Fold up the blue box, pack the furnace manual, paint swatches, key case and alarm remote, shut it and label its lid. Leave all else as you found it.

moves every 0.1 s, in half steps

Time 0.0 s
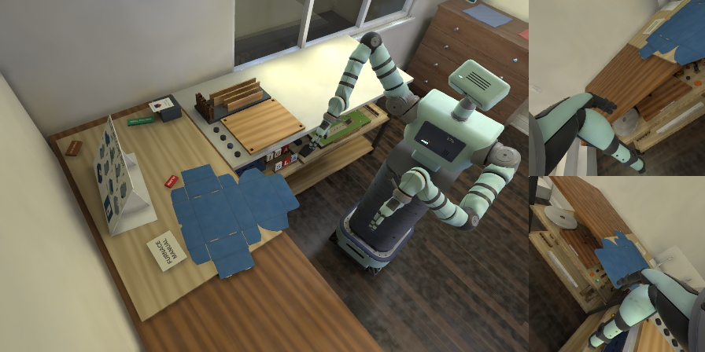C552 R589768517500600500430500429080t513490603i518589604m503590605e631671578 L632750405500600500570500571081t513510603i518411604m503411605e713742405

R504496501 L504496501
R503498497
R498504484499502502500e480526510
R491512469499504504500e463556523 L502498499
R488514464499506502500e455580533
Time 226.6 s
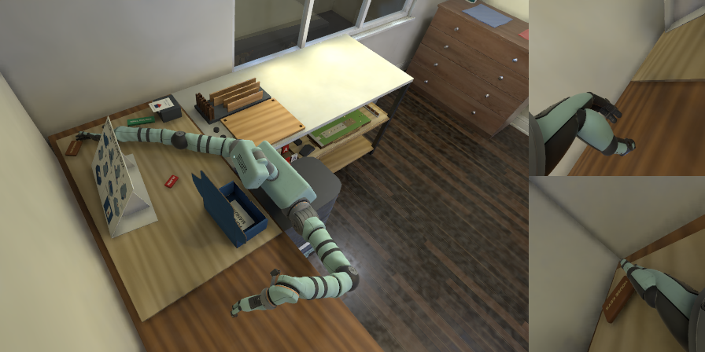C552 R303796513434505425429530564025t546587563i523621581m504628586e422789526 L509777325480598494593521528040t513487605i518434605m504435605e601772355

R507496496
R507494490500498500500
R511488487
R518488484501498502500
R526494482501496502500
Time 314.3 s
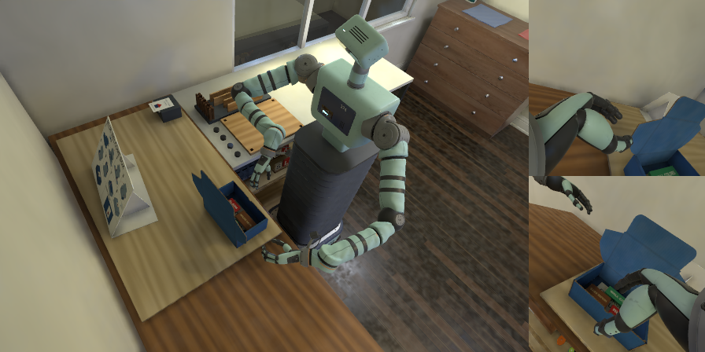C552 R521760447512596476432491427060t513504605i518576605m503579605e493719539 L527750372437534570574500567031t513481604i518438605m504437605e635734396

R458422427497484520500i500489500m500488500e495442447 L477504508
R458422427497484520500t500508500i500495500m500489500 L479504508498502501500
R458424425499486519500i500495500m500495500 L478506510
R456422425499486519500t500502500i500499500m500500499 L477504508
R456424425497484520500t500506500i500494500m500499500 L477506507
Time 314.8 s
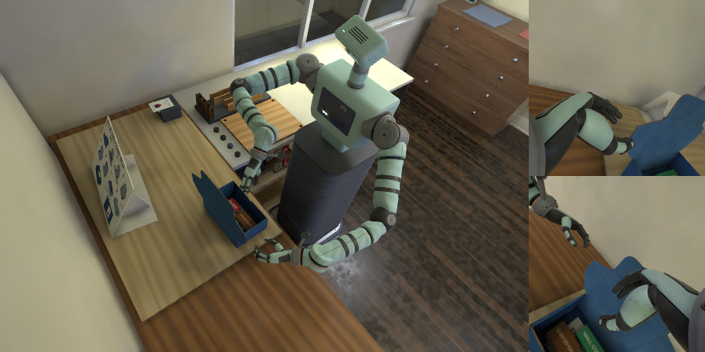C552 R508740425498597477446480418041t513513604i518567605m503567605e494704524 L521752374438534570575500566035t513485604i518437605m504437605e628736397

R453428424497484520500t500501500i500499500m500499500 L477504507
R448434425497486518500t500507499i500496499m500496500 L477506508
R436452427497492511500t500499500i500501500m500499500 L477504507
R429474433498496507500 L477504507
R452490462 L487502506
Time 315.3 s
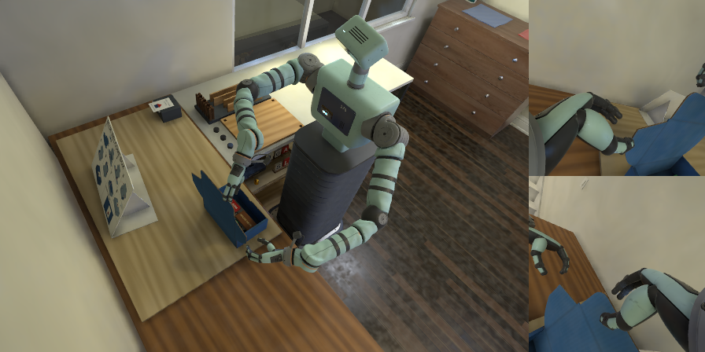C552 R492725403489596476458474413036t513516604i518564605m503565605e502695509 L514755374438534570575500566036t513485604i518437605m504437605e621736398

hold
R499498504
hold
hold
hold
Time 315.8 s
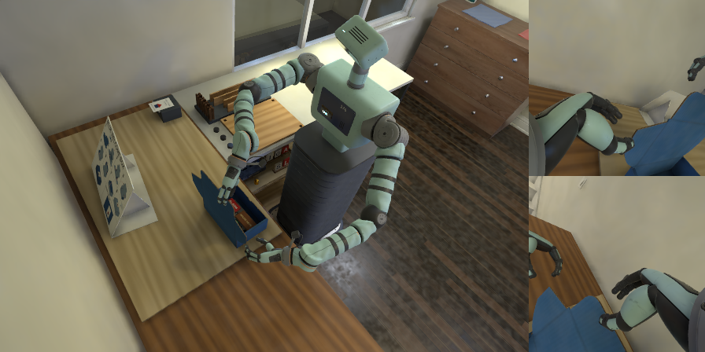C552 R490725402488596475458473413037t513515604i518565605m503565605e503695508 L514755375438534570575500566036t513485604i518437605m504437605e621736398

R501518502 L473496530503504503500t500499500i500501500
R499536504 L447494557505508505500t500492499i500505499m500503499
R498540507e502518499 L450494558505506503500t500498500i500502500m500502500
R500536506 L462494550503502503500t500496500i500504500m500505500
R502520506 L471494544503500503500t500497500i500504500
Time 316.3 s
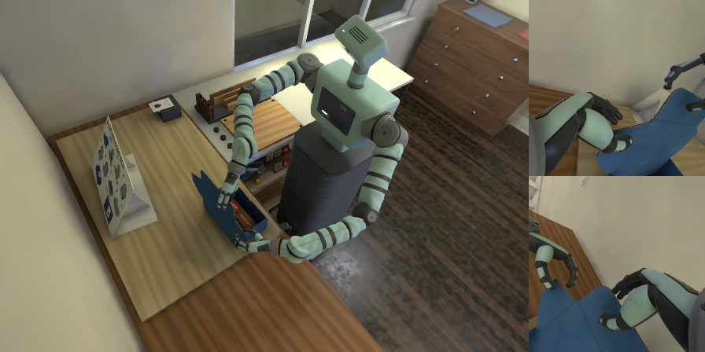C552 R489734402488596475458473413037t513515604i518565605m503565605e503699508 L504754386440530574577500563029t513481604i518440605m504439605e614738402

L476494540503500503500t500497500m500505500
R502496501 L486494525t500497500i500504500m500505500
L496496509t500497500i500503500
Lt500497500m500501500
Lt501486496i500508497m500504498
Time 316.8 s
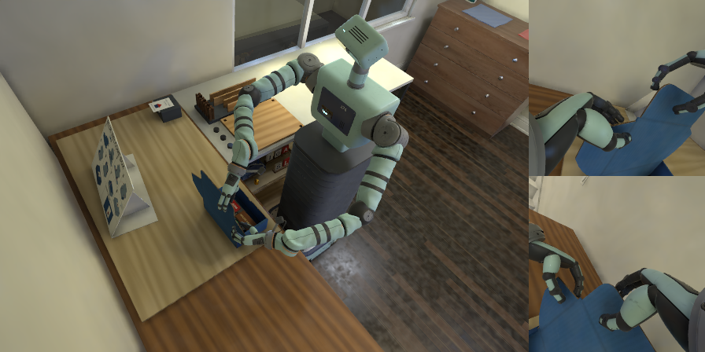C552 R490735402488596475458473413037t513515604i518565605m503565605e504700508 L500754391439528574577500563018t513476604i518446605m504446605e612739404

Lt500497500i500504500m500505500
Lt500499501i500502501
Lt499502502i500500502m500503501
Lt500498501i500503501m500504500
Lt500496500i500505500m500505500
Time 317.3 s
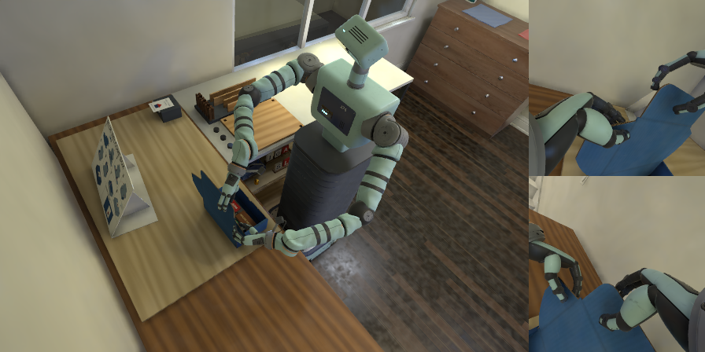C552 R490735402488596475458473413037t513515604i518565605m503565605e504700508 L500754391439528574577500563009t513472605i518450606m504451605e612739404

Lt500495500i500506500m500505500
Lt500495500i500507500m500505500
L501498504
L501502504t501488495i499508496m500504498
L501506504t503476488i498515492m500507495
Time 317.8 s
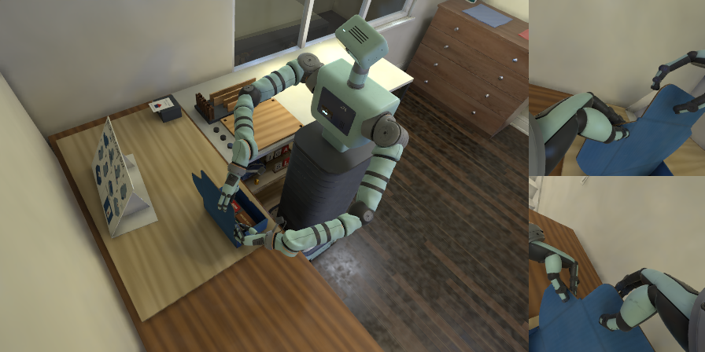C552 R490735402488596475458473413037t513515604i518565605m503565605e504700508 L500754391439528574577500563000t513469605i518457606m504456606e612739404

Lt504468481i498519488m500509493
Lm501509494
Lt503469483i497521489m502511495
Li497521489
R505496505 L501502502t502470483i498522488m500512494
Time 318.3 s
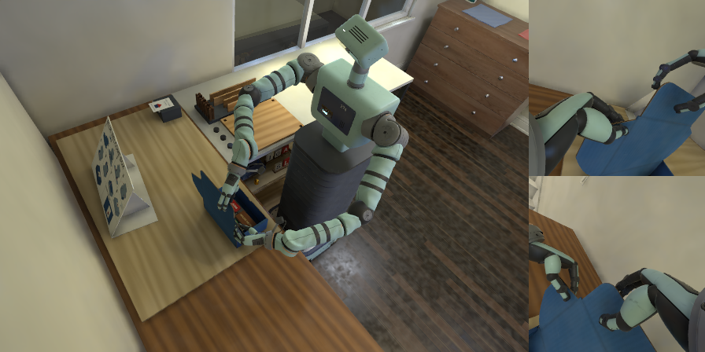C552 R490735402488596475458472413037t513515604i518565605m503565605e504700508 L500755391439527574577501563000t514466604i518456606m502457605e611739404

R525492522499502502500
R544492537495504504500
R552506543491506505500
R553520541489506505500i500498500
R545532535485506506500
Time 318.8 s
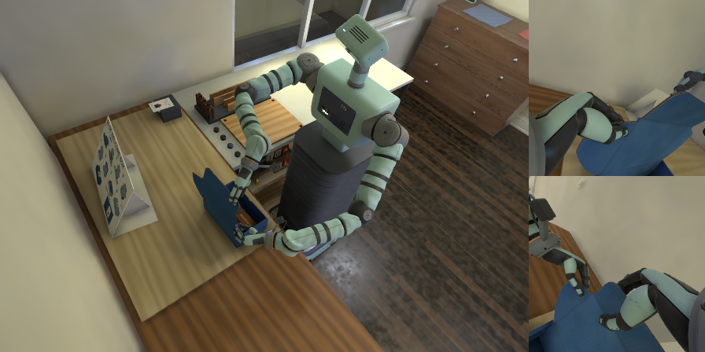C552 R499735409484594470456466417040t513515604i517570606m503565605e499704516 L500755391439528574578501563000t514467604i517458605m504457605e611739404

R537544527484506509500i501493500m500499500 Li498519490
R526550518482504509500i501492499m500498500e504556520
R516550512480502512500i500491499
R510546507480502512500i500492499
R505544505480502512500m501498500
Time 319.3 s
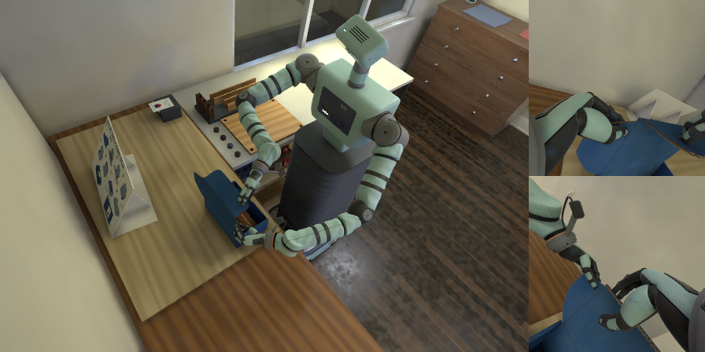C552 R506747415472584453457445428038t513514604i518565605m503566605e500720521 L500755391439528574578501563000t514466604i518457605m504457605e611739404

R502542501480500512500i500494500
R499540498480500512500m501497500
R495536497480500512500
R492534494480500512500i500499500m500496500e518534503
R491534492480500512500i500504500e520530498
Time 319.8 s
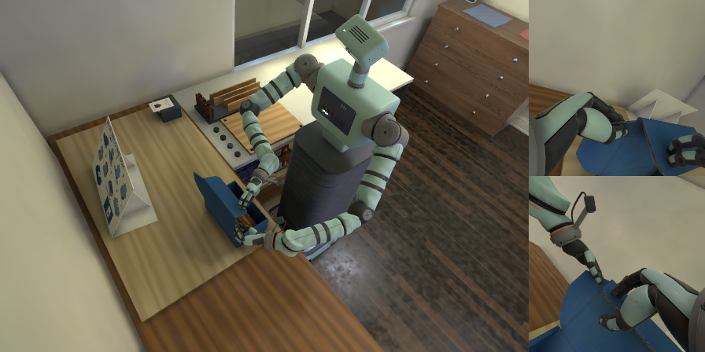C552 R505755414463569438464428441036t513514604i518559605m504567605e505732524 L500755391439528574577501563000t514466604i518457605m504457605e611739404

R489532491480500512500i500505500m500495499e522530496
R487530489480500512500
R484528488480500512500
R481526485480500512500m499496500 Li497521488
R477526484480500512500
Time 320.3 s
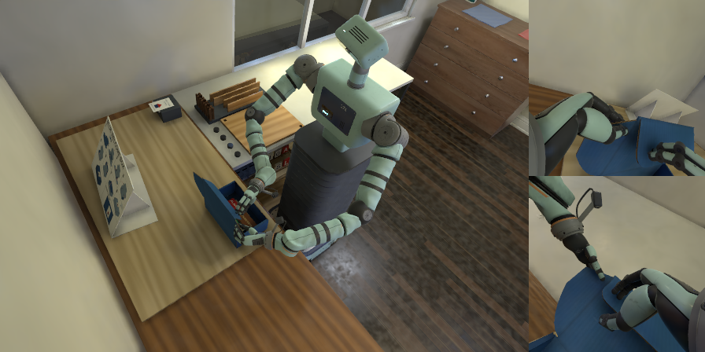C552 R501762410456551426474414456037t513514604i518564605m504563604e511739522 L500755391439528574577501563000t514466604i518457606m504457605e611739404

R474526480480500512500m499498501
R473522479482500511500m500500501
R482512487490500507500
Rm500503501
Rm500504502 Lt501470483
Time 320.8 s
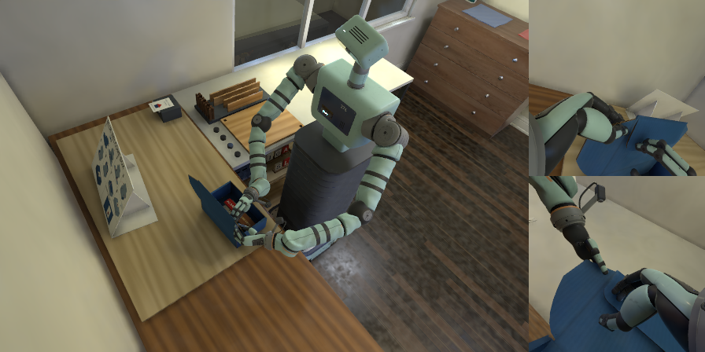C552 R497766406452537420481407468035t513514604i518564605m504560604e518741515 L500755391439528574577501564000t514466604i518456606m504457605e611739404

Rm499505502
Rm499505502
Rm499506502
R499496504503500497500m499507502
R517480522520498488500
R537460543536494479500t500501500m500505502e434478567
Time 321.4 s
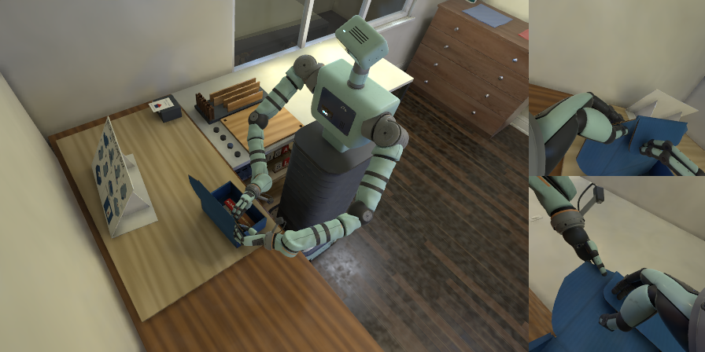C552 R498765407454544423478410462037t513514604i518564605m503564606e515741520 L500755391439527574577501563000t514466604i518457606m504457605e611739404

R536454569535490471500t500503500i500499500m501499500e427466579
R514464592529492463500t500509499i500495500m501494499e433464592
R482480605519494457500t501515497i499490498m500491497e440464604
R451492607508494456500t500499500i500499500m500498499e451462614
R434500606500496454500m500502500e464462616
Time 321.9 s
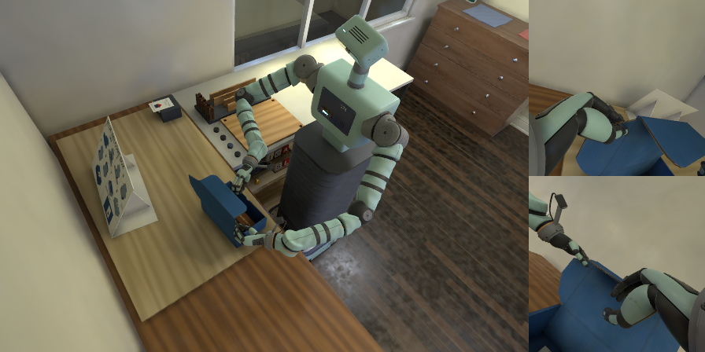C552 R498759432480571433453433443021t513525603i517558604m503559604e498732546 L500755391439528574577501563000t514466604i518457605m504457605e611739404

R428502606498498455500i500505501e474458613
R423504601499498452500e484452604
R416504592498498451500e490448588
R402504572497496447500e490446553
R388510544496496441500t500499500e483446507
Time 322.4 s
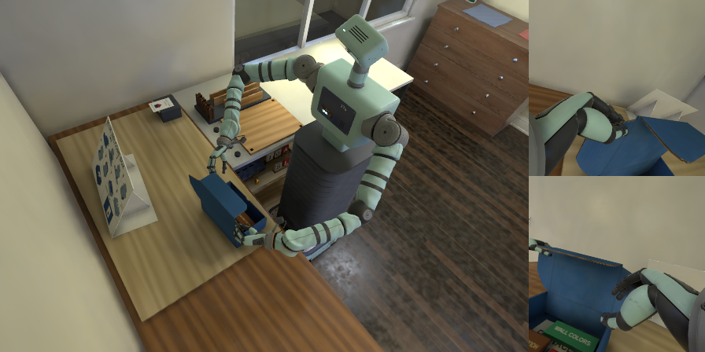C552 R473761458520569431427463442033t513517604i517562605m504563605e493719571 L500755391439528574577501563000t514466604i518457605m504457605e611739404

R378508524495498439500e478444465
R373508515497498438500e477452427 Lt500470483
R389500498496500451500
R420498481500500471500
R439498469501500483500
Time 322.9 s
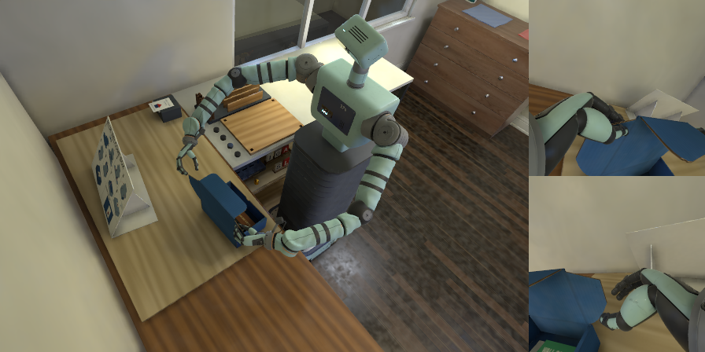C552 R445762457549552430419497441034t513516604i517562605m504563605e489710552 L500755391439528574577501563000t514466604i518457605m504457605e611739404

R452498470501502487500
R476498482
hold
hold
hold
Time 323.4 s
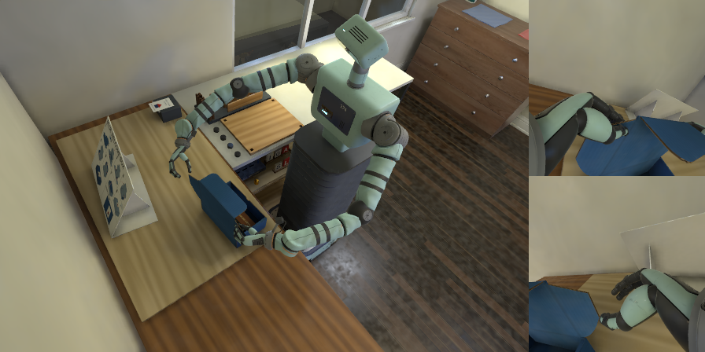C552 R440762454550550430419500442034t513516604i517562605m504563605e492713538 L500755391439528574577501563000t514466604i518457605m504457605e611739404

R502500501500500500500
L500498500500500500500
hold
L502498501
hold
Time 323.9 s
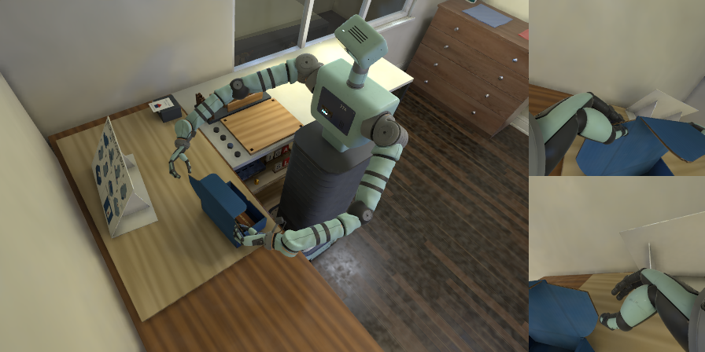C552 R440762454551550430419500442034t513516604i517562605m504563605e492714537 L500754391439528574577501563000t513466604i518457605m504457605e611739404

hold
L502496501
hold
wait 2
R512494492500498500500t500504500i500496500m500496500 Lt499481491i498513494m501507496
R522494483501498502500t500505500i500491500m500490500 L504498501t500497499i500502499m500501499
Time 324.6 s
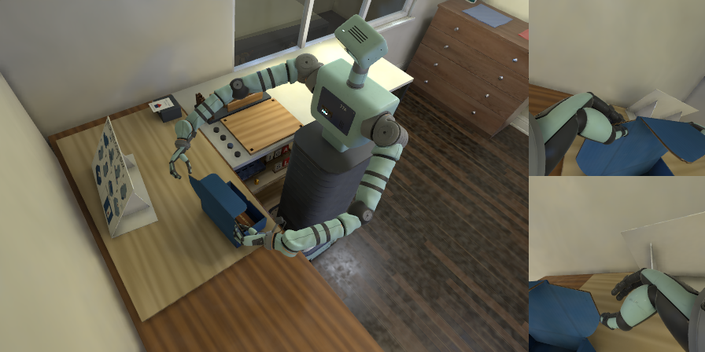C552 R441762453551550430419500441033t513517604i517562605m504562605e492714537 L500754391439528574577501563000t513466604i519457605m504457605e611739404

R526496482502498501500i500496500m500496500 L511508495492496494500t500501500i499499500m500499500
R524496483502496501500t500504500i500495500m500495500 L518516489485492485500i499498500m500498500
R524494481t500503500i500497500m500497500 L522520483482490482500t499501500i499498500m500498500
R524494481501496502500t500503500 L521516479483488484500t499502500i500498500m500498500
R524496481502496501500i501500500m499500500 L520514482483488484500t499507500i500492500m499493500
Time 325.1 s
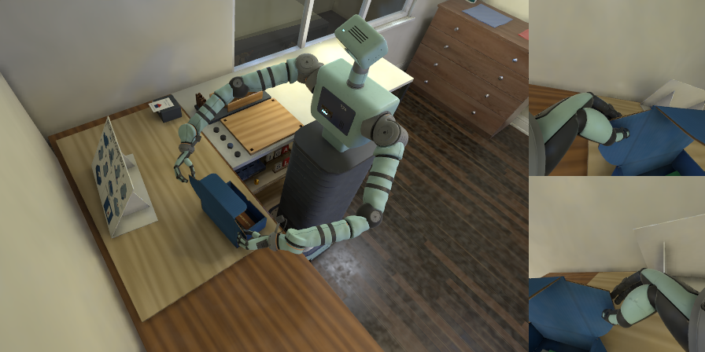C552 R447762447552552433421500438018t513523604i517554605m504553605e491712537 L504760386438545564571500570004t514470605i518453606m504454605e617735399

R522496483502498501500t500504499i500497499m500499499 L518512484483490484500t499508500i500493500
R514496492t500501500i500499500m500499500 L512506492489494491500t499504500
R506496500t500502500i500498500 Li499498500
Rt500507499i500496499m500498500 Lt500499500m500499500
Rt500501500i500499500m500499500 L501496502t500495500i500504500m500503500
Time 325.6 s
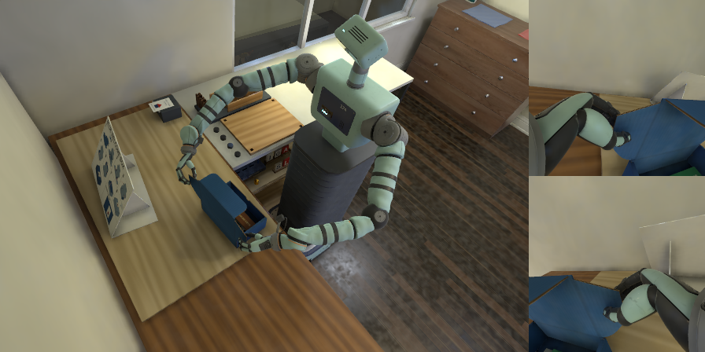C552 R449762445553553433421500438010t513528604i518550605m503552605e491711537 L506762384438553558569500573015t513475605i518447606m503448605e620731396

Rt500503500i500497500m500496500 Lt500494500i500506500m500505500
Rt500502501i500498501m500496500 Lt500494500i500506500
Ri500496500m500496500 Lt500495500i500507500m500505500
Rt500503500i500496500m500495500 Lt500498500i500507500m500505500
Rt500505500i500495500 Lt500500499m500505500
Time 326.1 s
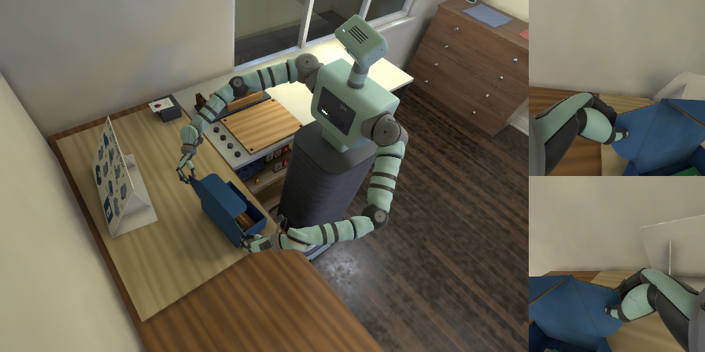C552 R449762445553553433422500438003t513531604i518546605m503546605e491711537 L506762384438553558569500573001t513469605i518456606m503455605e620731396

Ri500496500m500495500 Lt500496498m500500499
Rt500501500m500499500 Lt501488497i499505498m501501499
Rt500505498i500497499m500498499 Lt502482494i499507497m501502498
Rt501511495i499494497m500497497 Li499508496
Rt501515494i499492496m500495497
hold
Ri499492497m501494498
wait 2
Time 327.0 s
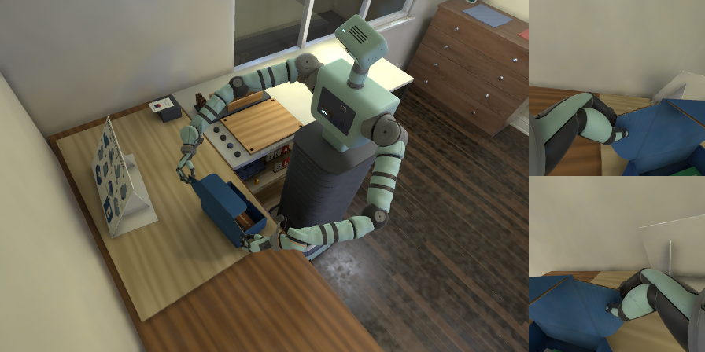C552 R449762445553553433422500438000t513533604i517544605m503545605e491711537 L506762384438553558569500573000t513468605i518458605m504456604e620731396

hold
hold
R503496503
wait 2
R512496511500508500500 L511498509498486499500
R522496519500518500500 L521498521499476498500
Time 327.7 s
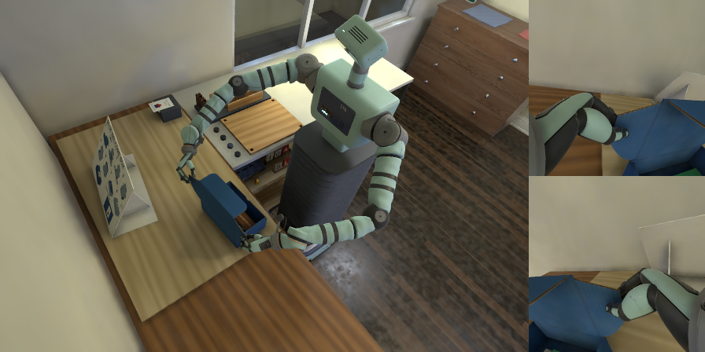C552 R450762446551553432420500440000t513533604i516543605m504544605e490710540 L506762384436554555565500576000t513468605i518458605m504456604e621728394

R524496518500522500500 L520496528501476502500
R521496515500524500500 L515496523501476502500
R519496509500524500500 L509496518501476502500
R521496507500524500500 L507498517500476500500e503558541
R523498506499522498500 L505498519498476501500i499507497m500504498e499552542
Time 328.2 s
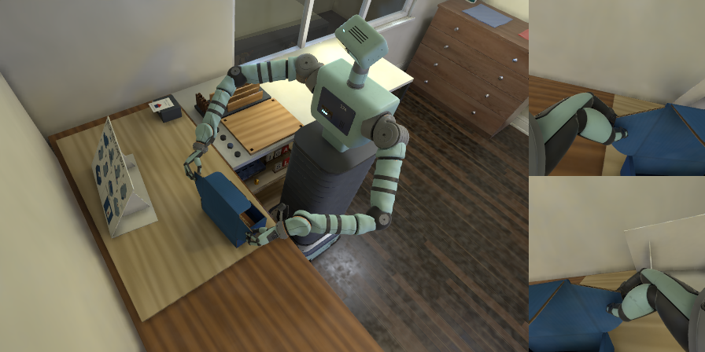C552 R454762449533554423408500460000t511533604i516543605m504546606e489710554 L510762389425553540547500588000t511468604i518458605m504455605e628741401

R522498504498522499500 L506496521499476502500
R523496502498522501500t504513495m500493496 L505496524501478502500
R525496499500520500500e510538512 L503498524500478500500
R526498497499520498500 L500498523500478500500
R527500494498520499500e517548501 L498498523501478502500
